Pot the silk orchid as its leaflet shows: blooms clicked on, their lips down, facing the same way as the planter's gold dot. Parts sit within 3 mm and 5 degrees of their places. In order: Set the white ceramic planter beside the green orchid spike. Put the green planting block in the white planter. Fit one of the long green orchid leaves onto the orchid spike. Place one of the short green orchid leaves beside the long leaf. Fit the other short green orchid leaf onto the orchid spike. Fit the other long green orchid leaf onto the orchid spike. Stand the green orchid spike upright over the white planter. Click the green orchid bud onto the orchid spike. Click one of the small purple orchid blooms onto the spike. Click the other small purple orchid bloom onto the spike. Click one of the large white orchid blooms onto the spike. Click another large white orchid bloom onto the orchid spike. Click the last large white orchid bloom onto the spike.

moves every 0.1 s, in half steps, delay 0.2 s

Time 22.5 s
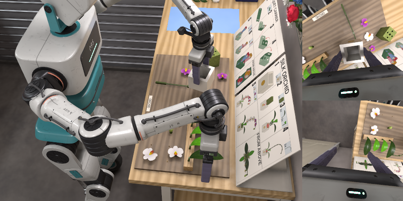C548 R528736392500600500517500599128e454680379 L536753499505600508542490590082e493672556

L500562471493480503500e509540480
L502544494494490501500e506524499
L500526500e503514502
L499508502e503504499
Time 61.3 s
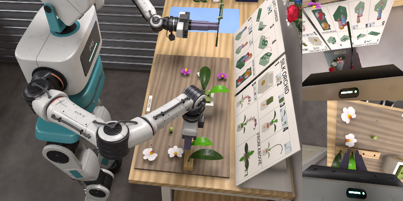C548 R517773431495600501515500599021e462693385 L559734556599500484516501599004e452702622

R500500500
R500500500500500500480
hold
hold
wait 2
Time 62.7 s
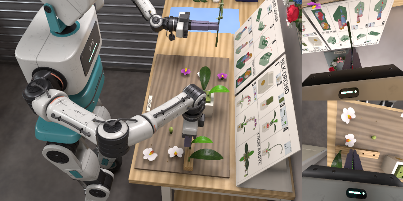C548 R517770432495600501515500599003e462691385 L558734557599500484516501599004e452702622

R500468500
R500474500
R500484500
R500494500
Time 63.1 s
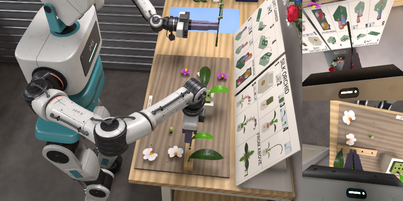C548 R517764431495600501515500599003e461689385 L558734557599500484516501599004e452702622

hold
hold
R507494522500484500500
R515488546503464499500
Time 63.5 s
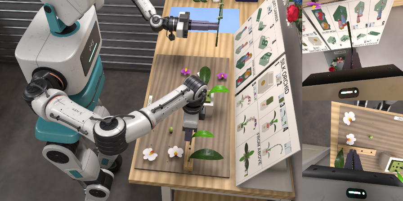C548 R517762431495600501515500599003e461688385 L559734557599500484516501599004e452702622

R520482562503444499500
R523478566503428499500e530492552
R522476561504420498500e527490550
R519478554504418498500e520494542
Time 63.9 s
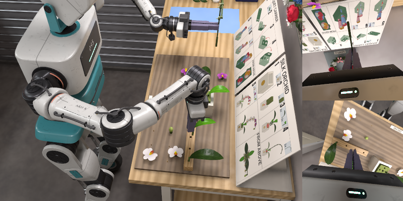C548 R520759441495600501483498598003e465688391 L559734557599500484516501599004e452702622

R516480547504416498500e517498538
R514480543504414498500e516498537
R513480538504414498500e512496532
R512480535502416497500e512498532
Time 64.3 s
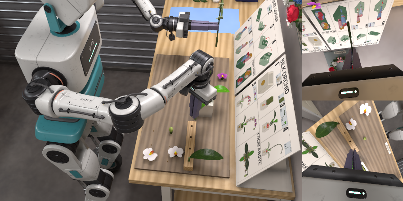C548 R524754453496600501428496569003e471686401 L559734557599500484516501599004e452702622

R512482535502416497500e512496535
R513484538503414499500e510496538
R513482538503414499500
R513482538502416497500
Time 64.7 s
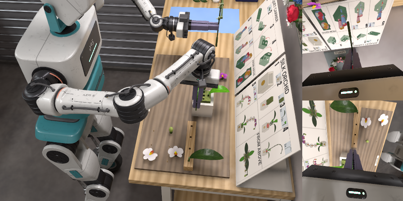C548 R527750461497600500401497512003e474686409 L558734557599500484516501599004e452702622

R513482538502416497500
R513480541501414498500
R516478545501414498500e508490556
R517478550501418498500e503488560
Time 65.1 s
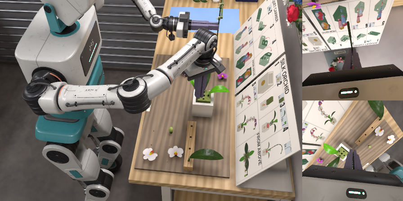C548 R530745469498600500413498451003e476685418 L558734556599500484516501599004e452702622

R518486551501426498500e501496563
R517500550501434498500e501504563
R513526538501442498500e503514546
R509546523501452498500
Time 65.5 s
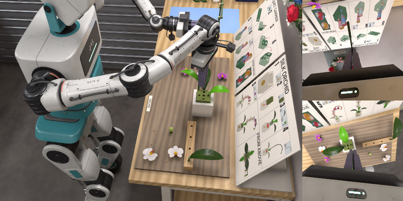C548 R534742480498600500455499411003e477684431 L558734557599500484516501599004e452702622

R505548511503470499500
R502538504503486499500
R500520500
hold
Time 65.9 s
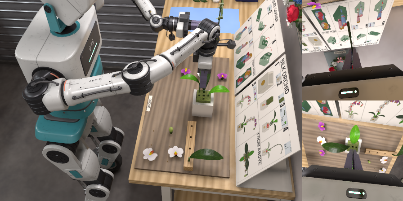C548 R535751485499600500484500401003e478688438 L559734556599500484516501599004e452702622

R500500500
hold
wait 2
R500502500499498502500
R499506502497498501500
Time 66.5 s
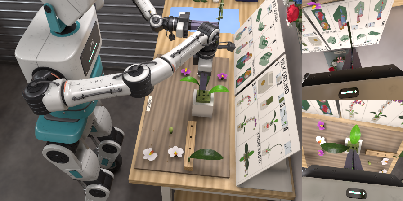C548 R535752484499600501484500401003e478690437 L559734557599500484516501599004e452702622

R501510503
R502510501
R501510498
R500510500
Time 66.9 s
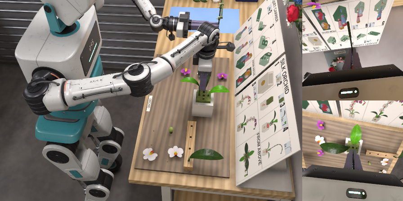C548 R535754485499600499485499401003e478690438 L559734557599500484516501599004e452702622

R500510500
R500510500
R498510499
R498512499
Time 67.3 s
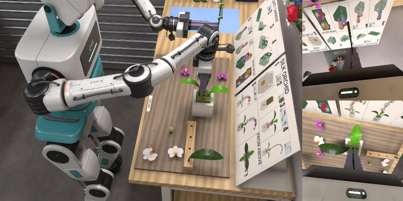C548 R535756485499600499485499401003e478692438 L559734557599500484516501599004e452702622

R500510500
R500510500
R500510500
R500510500
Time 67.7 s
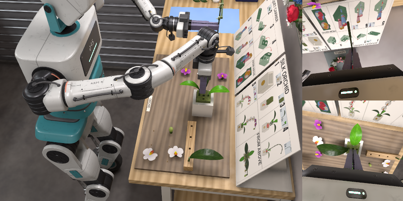C548 R535758485499600499485499401003e478693437 L559734557599500484516501599004e452702622

R500510500
R500510500
R500510500
R500510500
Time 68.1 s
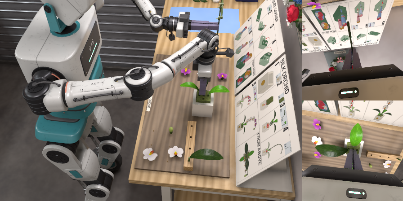C548 R535760485499600499485499401003e478694437 L559734557599500484516501599004e452702622

R500508500
R500504500
hold
hold
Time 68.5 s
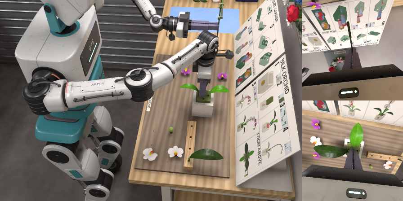C548 R535762485499600499485499401003e478695437 L559734557599500484516501599004e452702622

R500500500500500500510
R500500500500500500506
hold
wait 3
R500488500
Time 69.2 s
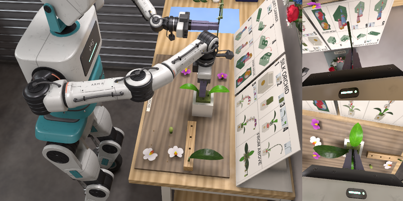C548 R535762485499600499485499401008e478695437 L559734556599500484516501599004e452702622

R502466501500504500500
R501444496497520501512
R499428487496542499500e493456500
R497426469497564498500e496452478
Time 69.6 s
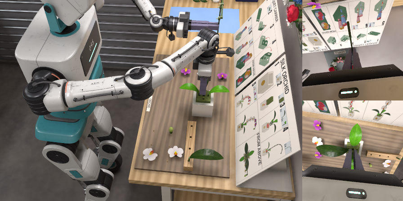C548 R535757485499600499482499402009e478694437 L559734557599500484516501599004e452702622

R491436446495576497500
R485456434495582497500
R477472434495586497500
R474486439495586497500e489480434
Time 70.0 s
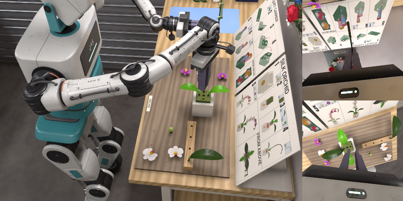C548 R534743476500600496438497422020e477685433 L559734557599500484516501599004e452702622

R472494442495584497500
R468500447498584496500
R467504449498586496500
R469508450498586496500e481494443
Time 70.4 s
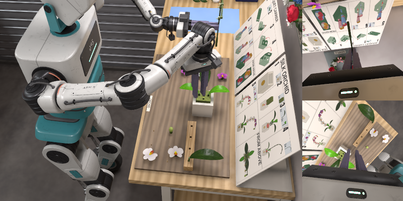C548 R528740463500600493403498475020e475681417 L558734557599500484516501599004e452702622

R468510451499586497500e479494445
R468514451501586496500e478498444
R470520448501586498500e475504444
R473526448501586498500e472508445
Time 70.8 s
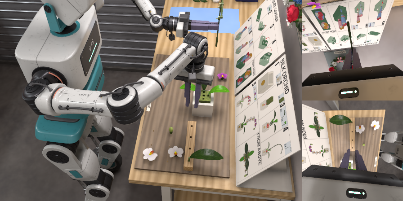C548 R521742452499600493408502538020e471680404 L559734557599500484516501599004e452702622

R475532444503586499500e471512444
R480542438503584499500e471516446
R487556431502584501500
R496564427502578501500
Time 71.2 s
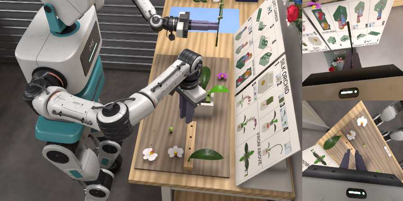C548 R515748440498600496449502586020e464681391 L559734557599500484516501599004e452702622

R504566423502568501500
R504556430502552501500
R503540446502536501500
R502522465500520500500
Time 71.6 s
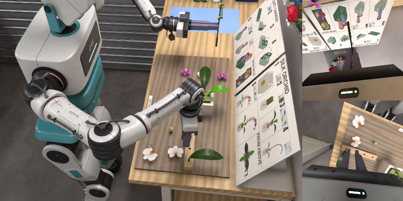C548 R514762424495600500502500600020e458688381 L559734557599500484516501599004e452702622

R500510486
hold
hold
hold
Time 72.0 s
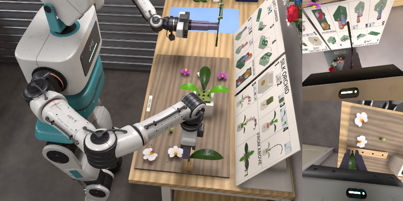C548 R514766418495600501515500599020e455691377 L559734557599500484516501599004e452702622

R502498501500500500500
hold
R500500500
hold
R500510500e500500500
R502530501e503508502
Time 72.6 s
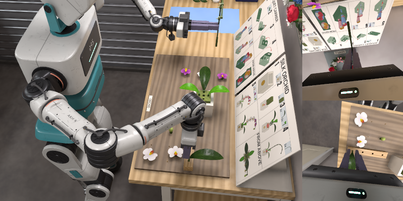C548 R515766418495600501515500599020e455691377 L559734557599500484516501599004e452702622

R501538503e505512503
R499534502e505512503
R500520500
hold
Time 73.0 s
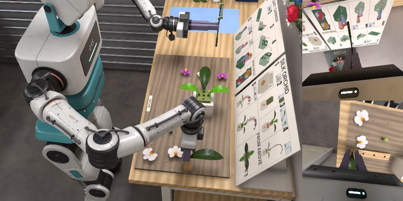C548 R515772418495600501515500599020e456692378 L559734557599500484516501599004e452702622

hold
R500500500500500500480
hold
hold
hold
